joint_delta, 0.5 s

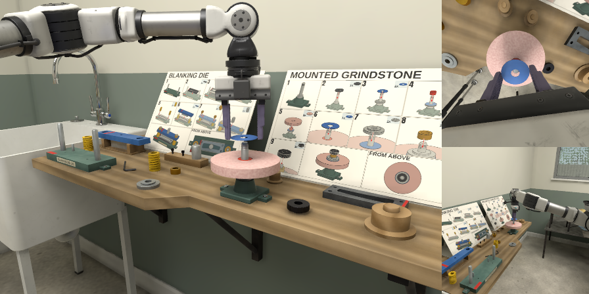R joints -31 104 94 76 76 88 91, 840 -86 139, 1 -1 -100, 70 -72 1, 57. Torso joints 635. Base. Camera 377 -598 277, 60 77 -23, 79 -62 -2

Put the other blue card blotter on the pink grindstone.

R503495504498503496499495 B500500500
